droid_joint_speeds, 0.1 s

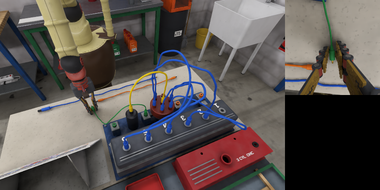R joints -18 37 -2 128 5 12 160, 499 157 21, 9 5 -99, 54 -84 1, 18. Torso joints 256. Base. Camera 949 444 659, -65 -3 -76, -2 100 -2

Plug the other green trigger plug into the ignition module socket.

[-0.05, 0.07, -0.07, -0.16, -0.46, 0.41, 0.52, 0.86, 0.001, 0.000, 0.000, 0.00]
